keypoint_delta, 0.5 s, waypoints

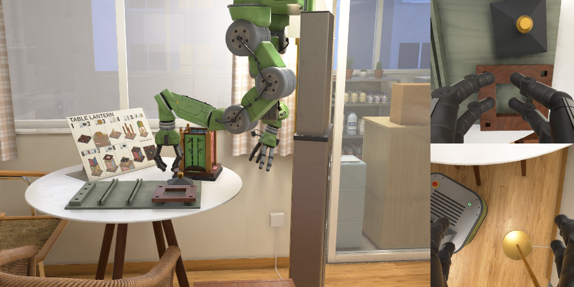R 202 527 2017, -34 94 -8, -23 0 97, 126, tips 18 -74 147, 18 74 147, -18 74 147, -18 -74 147. L -176 443 1655, 1 99 11, 100 0 -2, 18, tips 19 17 147, 18 -17 146, -18 -17 146, -18 16 147. Base. Camera 1295, 0 21 98, 100 0 0

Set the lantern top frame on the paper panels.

R500500500500500500500500500m500500500r500500500 L469541457504501476495501474t500500500i500500500m500500500r500500500 B500500500
